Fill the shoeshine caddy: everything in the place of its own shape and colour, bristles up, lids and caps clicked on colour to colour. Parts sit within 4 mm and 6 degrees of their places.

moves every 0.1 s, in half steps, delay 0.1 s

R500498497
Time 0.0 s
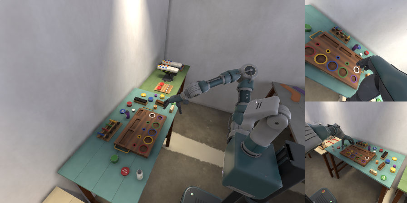C539 R544670435501600500409500542096t515488623i521606624m504606625r487607622l472604602e645600442

R500494497
R502484496e503488503
R502468496e503470503
R500456497e501460502
R500448497e504460499
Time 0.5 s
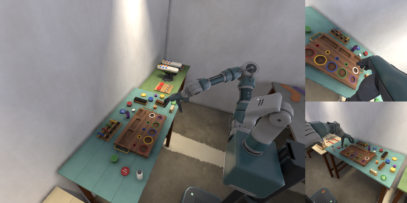C539 R544665435501600500409500542096t515488623i521606624m504606625r487607622l472604602e645597442

R500450497e506462501
R500454497e504464502
R500462497e503466503
R500464497e503466503
R502462496e503464503
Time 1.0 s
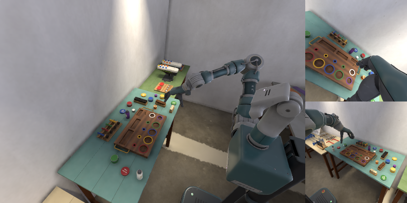C539 R544653435501600500409501542096t515488623i521606624m504606625r487607622l472604602e645585441

R502458496e503462503
R502458496e503462503
R500464497e501462504
R500474497e498468504
Re501484504
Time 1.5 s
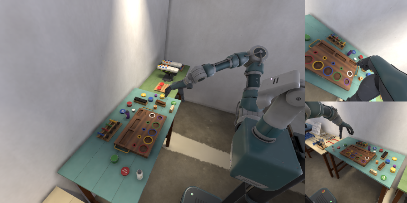C539 R544642435501600500409500542096t515488623i521606624m504606625r487607622l472604602e645574442

hold
hold
hold
hold
hold
B505498500
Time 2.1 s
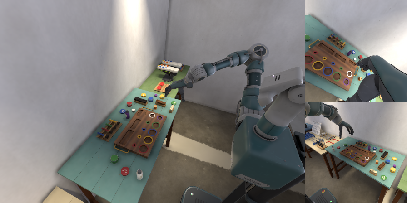C539 R544642435501600500409501542096t515488623i521606624m504606625r487607622l472604602e644572442

B513496501
B523493502
B532490503
B540487504
B546486504
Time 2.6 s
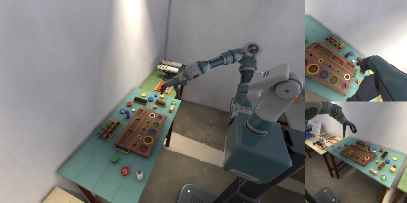C539 R535642442500600500409500542096t515488623i521606624m504606625r487607622l472604602e637572448

B550485504
B551484504
B552484505
B551485505
B548486504
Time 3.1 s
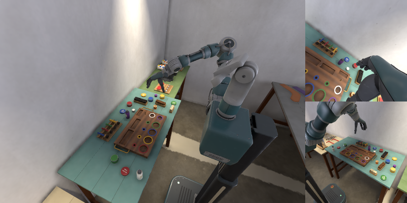C539 R511642460501600500408501540096t515488623i521606624m504606625r487607622l472604602e614572467

B542487504
B536488503
B529491502
B521494501
B511497501
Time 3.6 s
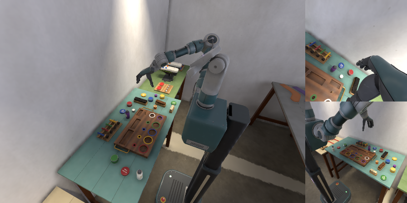C539 R494642473501600500408501539096t515488623i521606624m504606625r487607622l472604602e596572482

hold
hold
hold
hold
hold
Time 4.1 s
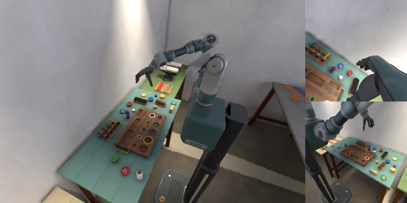C539 R493641474500600500408500539096t515488623i521606624m504606625r487607622l472604602e594572484

hold
hold
hold
hold
hold
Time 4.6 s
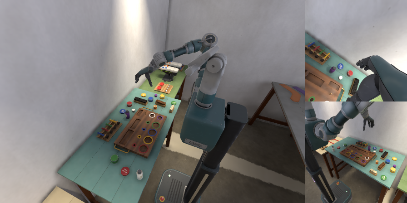C539 R493642474501600500408501539096t515488623i521606624m504606625r487607622l472604602e593572484

hold
Ri501500500r500494501l500499500
Ri502500500m501500500r500467498l502482507
Rm502500500r502438474l505451500
Ri502500500m502500500r502444453l507437475
Rr503468451l505455455
Rr502492471l503483458
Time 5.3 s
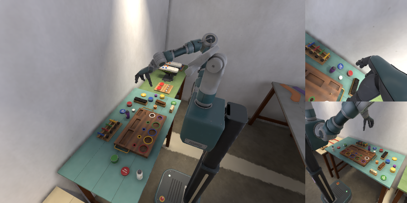C539 R493642474501600500408501539096t515488623i523605624m506606625r489547599l476556603e593572484

Rr500499490l500499479
Rl501500496
R507506500t500505501i500492501m500495500r500501496l501500497
R519520506t500510501i500486501m500489500
R535536514t500511501i500486501m500488500
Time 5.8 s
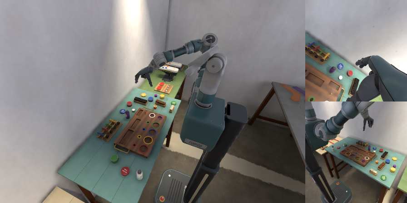C539 R493642474501600500408501539096t515489623i524604625m506605625r490540569l479538562e593572485

R552554523t500513500i500489500m500488500r500500499
R563566528500502500500t500512500i500489500m500488500
R567572530t500513500i500489500m500488500e568572514
R568576527t500513500i500490500m500488500e565544496
R566576525t500505500i500495500m500495500e554512482
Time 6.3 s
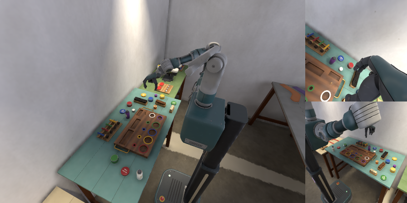C539 R507658481500600500408501540062t515508624i524583626m506586625r490540566l479539559e608588490

R568576527502502499500t500503500i500497500m500495500e542490473
R569576528t500503500m500496500e532484473
R570576530502502499500t500509499i499494499m500495499r500500499e529490478
R571578532t500501500i500499500m500499500e526500485
R570578530t500501500
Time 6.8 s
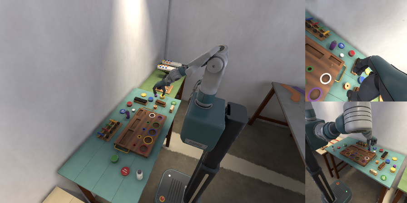C539 R525678489500600500409500540044t515517624i524576626m506576625r490540566l479539559e619588484

R570578530502502499500t500498500m500501500
R570578530
R569578528
R569578528500502500500
R567578530
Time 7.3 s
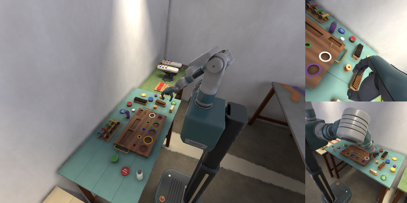C539 R544699498500600501409500541044t515518624i524576626m506577625r490540566l479539559e627595483

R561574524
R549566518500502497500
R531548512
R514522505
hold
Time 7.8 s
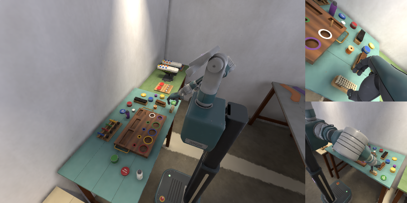C539 R558717504500600501409500542044t515518624i524576626m506577625r490540566l479539559e633607482

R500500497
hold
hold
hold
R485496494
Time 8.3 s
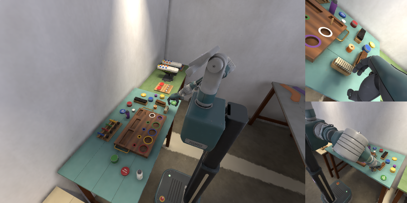C539 R558718504501600501409500542044t515518624i524576626m506577625r490540566l479539559e633608482

R472494489500498500500
R455494484500496500500
R446496481500496500500
R448504481500496500500
R459512486500496500500
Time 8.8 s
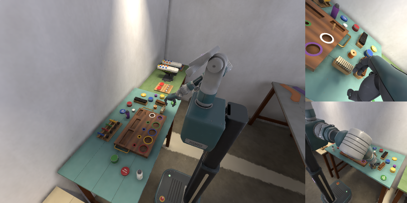C539 R550717502501600501409500541044t515518624i524576626m506577625r490540566l479539559e628609486

R478510491
hold
hold
hold
hold
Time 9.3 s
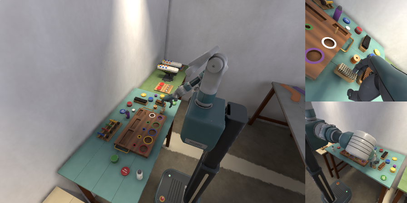C539 R544719500501600500408500539044t515518624i524576626m506577625r490540566l479539559e625612489

hold
R500498497
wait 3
R485494494
R470492490
R460498490501504502500
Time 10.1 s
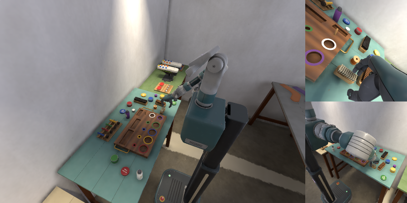C539 R542718499500600500408500539044t515518624i524576626m506577625r490540566l479539559e625612489

R460506490
R475506494500502500500
R492502496
hold
hold
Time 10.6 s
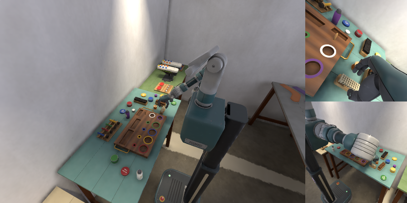C539 R536719498500600501409500541044t515518624i524576626m506577625r490540566l479539559e620616492

R502518499502502499500
R501538502
R500540500
R499532498
R500524497
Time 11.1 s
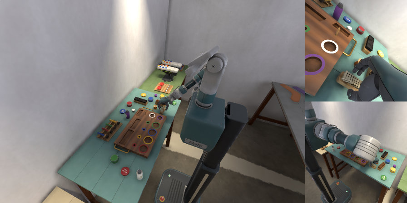C539 R536726498501600501409500542044t515518624i524576626m506577625r490540566l479539559e618620494

R500516497
R502508499
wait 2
R500498497
Rt500502501i500496500m500498501
Rt500508501i500491500m500492501
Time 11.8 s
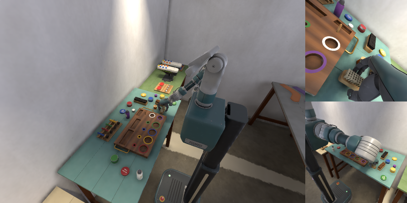C539 R536729499501600501409500542044t515518624i524576626m506577625r490540566l479539559e615622495

Rt500512500i500487500m500488500
Rt500512500i500489500m500487500
Rt500505500m500494500
Rt500504499i499497499m500499499
Rt501511496i499494497m500497497r500500498l500501498
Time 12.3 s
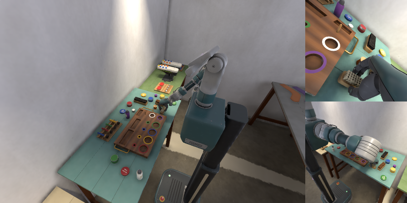C539 R536729499501600501409500542027t515524625i524565627m506566627r490540566l479539559e616622495

Rt502518495i498492497m500493497r500500497l500500497
R500498497t502519495i499491497m500492497
R500486497i499490497r500500497l501500498
R500472497r500500497l501501498
R500456497l501501498
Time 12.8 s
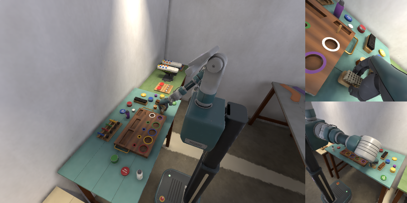C539 R536728499501600501409500542025t515526624i524565625m506566625r490540562l479539556e616621494

R500446497t502518495r500500497l500500498
R502460499l500500498
hold
Rr500501498l500501498
hold
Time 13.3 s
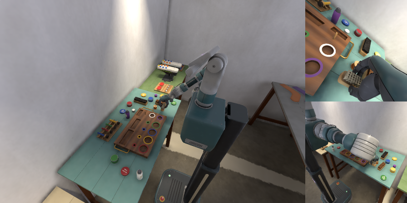C539 R536719499501600501409500542025t515526624i524565625m506566625r490540559l479540553e620616492

R499498496
R499484496r499501499l500501499
R500466497
R502438499
R500414497r500501499
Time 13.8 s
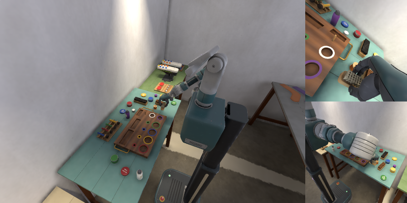C539 R536714499501600501409500542025t515526624i524565625m506566625r490541557l478541551e622615491

R500404497e530446470
R499402496e526446468
R499402496e522442466
R499402496e516440465
R499402496e514438462
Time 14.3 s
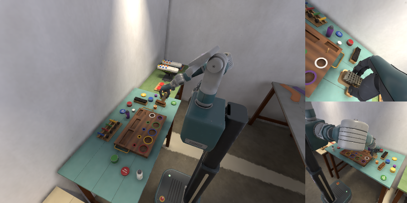C539 R536688498501600501409500542025t515526624i524565625m506566625r490542556l478542551e629600483

R499410496e512446463
R499446496e510472477
R499482498e502492493
hold
hold
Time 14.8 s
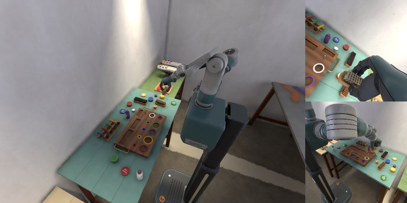C539 R536673498501600501409500542025t515526624i524565625m506566625r490542556l478542551e632590476

R499500496t503518495r500501499
hold
R499500496
R499500496
hold
hold
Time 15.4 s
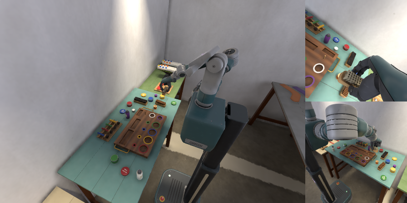C539 R536673498501600501409500542025t516526624i524565625m506566625r490543556l478542551e632590476

hold
R496500495
R489504496
R479506498499498498500e490524523
R469508498500496497500e484538532
R458512497500494497500e474546539
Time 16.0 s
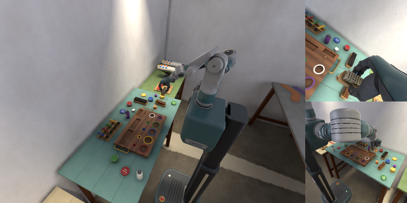C539 R533674498501600501409501541025t516526624i524565625m506566625r490543556l478542551e631593478

R448512497e468556544
R438510494500496500500e465566546
R431508492502496499500e456572548
R426506488502496499500e445574546
R421502484
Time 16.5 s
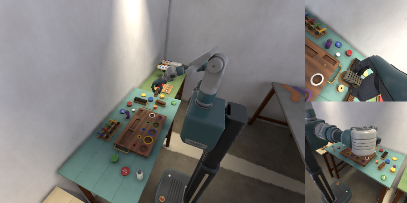C539 R517677497503600501407502537025t516526624i524565625m506566625r490543556l478542551e621609491

R420498480501500502500
R422494476
R426490475502502503500
R432488473
R442488473500502503500
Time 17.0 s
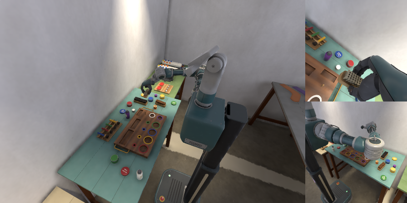C539 R496677492502600502407501537025t516526624i524565625m506566625r490543556l478542551e601630500

R451486474
R460488477498502501500
R471490482498502501500
R483494488e479518498
R494496492
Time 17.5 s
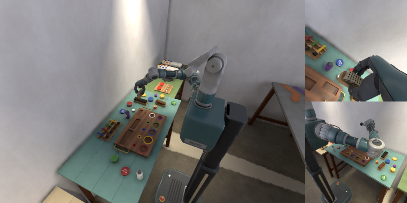C539 R484674487501600501408501539025t516526624i524565625m506566625r490543556l478542551e585639501

hold
hold
R500498497
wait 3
R502498499
hold
hold
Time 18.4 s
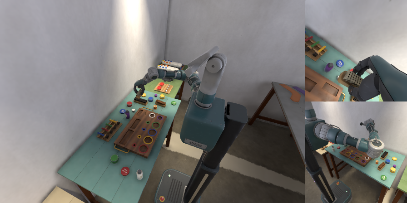C539 R483674487501600501408500538025t516526624i524565625m506566625r490543556l478542551e584641501

R502502496
R502516496
R502536499500502500500
R502560499
R502580499
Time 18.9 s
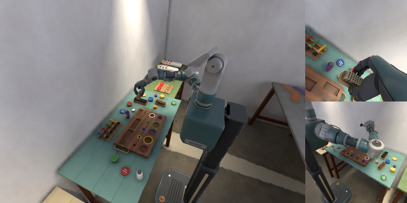C539 R484678487501600501408500539025t516526624i524565625m506566625r490543556l478542551e585642501

R502594496
R502598496
R500600497
R502598499
R503584498
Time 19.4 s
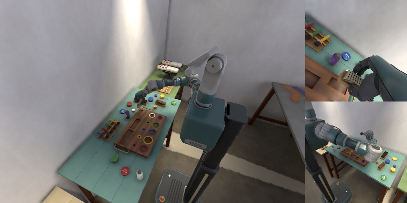C539 R484703487501600500408501539025t516526624i524565625m506566625r490543556l478542551e586649498

R503564498
R500536497
hold
hold
hold
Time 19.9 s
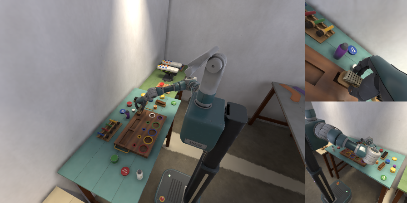C539 R484717487501600500408501539025t516526624i524565625m506566625r490543556l478542551e586655496

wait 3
R502496499
hold
R500498497
hold
R500500497
R497510492503504500500
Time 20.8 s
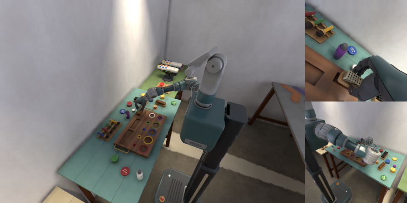C539 R484717487501600500408500539025t516526624i524565625m506566625r490543556l478542551e586655497

R494518489503506500500
R497520490
R499516496
R500514497501500502500
R502514499
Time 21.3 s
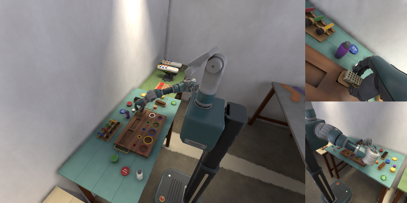C539 R483722486501600502409500542025t516526624i524565625m506566625r490543556l478542551e585658495

R503514498
R500512497
R500506497
hold
hold
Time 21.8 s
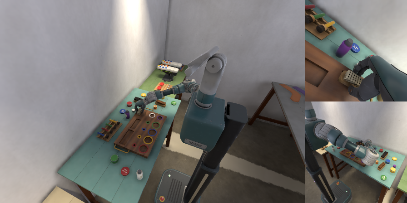C539 R483725486500600502409499541025t516526624i524565625m506566625r490543556l478542551e585659495

hold
Rt501509498i499495499m500496499
R500500497500498500500t500501500i500499500m500499500
Rt500499500i500501500m500501500
R502498499t500499500i500502500m500502500
Rt500498500i500502500m500503500e500492503
R500494497t500498500i500503500m500503500
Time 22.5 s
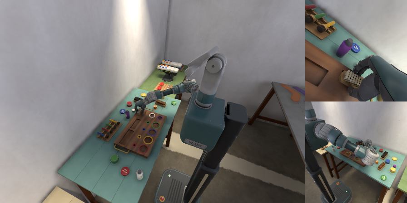C539 R483725486500600502409499541029t516524625i525567626m507568626r490543556l478542551e585659495

R500480497t500492500i500509500m500508500r500499504l500500502
R504462499500502500500i499510500m500508500l500499503
R520450510500508500500r500498507l501497504
R538452521500514500500l501498505
R560466537500522500500r500500504l500500503
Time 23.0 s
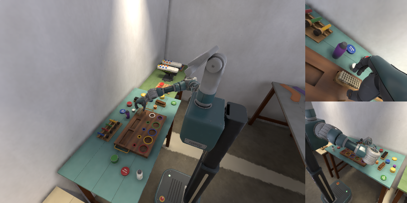C539 R486717488500600502410499544047t515516625i524578626m507577626r490541561l479539555e587655496

R579484548500528500500r500500502l500500503
R585494554500532500500r500500502
R584502552500532500500l500500502
R581510552500532500500r500500502
R577518550499530498500r500499501
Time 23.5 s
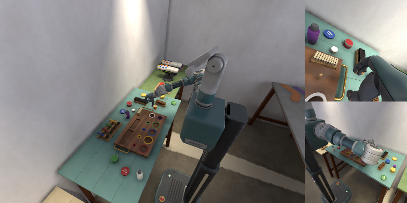C539 R507714502500600502426499567048t515515625i524578626m507578626r490541565l478539559e602640498

R560530537499526498500l501500501
R538536524500522500500
R518526511
R506510501500504500500
hold
